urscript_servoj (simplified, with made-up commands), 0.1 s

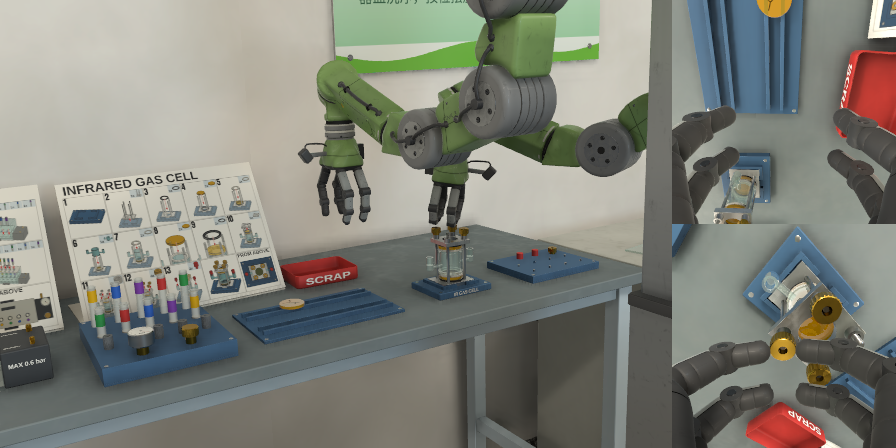R joints -25 6 34 72 135 131 24, 515 21 130, 10 10 -99, -70 71 0, 17, tips 18 -17 131, 18 16 131, -18 16 131, -18 -16 131. L joints 4 8 50 55 120 147 -64, 562 232 180, 1 0 -100, 100 -1 1, 74, tips 19 45 146, 18 -45 147, -18 -45 146, -18 45 146. Torso joints 837. Base. Camera -702 881 467, 87 -44 -21, -46 -89 -5
right: servoj([-0.4445, 0.1080, 0.5910, 1.2494, 2.3565, 2.2817, 0.4239])
right: rq_move(221)
right: set_thumb([0.018, -0.017, 0.131])
right: set_index([0.018, 0.016, 0.131])
right: set_middle([-0.018, 0.016, 0.131])
right: set_ring([-0.018, -0.016, 0.131])
left: servoj([0.0708, 0.1313, 0.8754, 0.9619, 2.1014, 2.5701, -1.1162])
left: rq_move(106)
left: set_thumb([0.019, 0.045, 0.146])
left: set_index([0.018, -0.045, 0.147])
left: set_middle([-0.018, -0.045, 0.146])
left: set_ring([-0.018, 0.045, 0.146])
set_torso([0.837])
set_base([0.000, 0.000, 0.0000])

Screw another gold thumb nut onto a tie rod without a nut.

right: servoj([-0.4264, 0.0928, 0.6563, 1.1766, 2.4032, 2.3105, -0.1084])
right: set_thumb([0.018, -0.017, 0.130])
right: set_index([0.018, 0.017, 0.131])
right: set_ring([-0.018, -0.016, 0.130])
left: rq_move(105)
left: set_ring([-0.018, 0.046, 0.146])
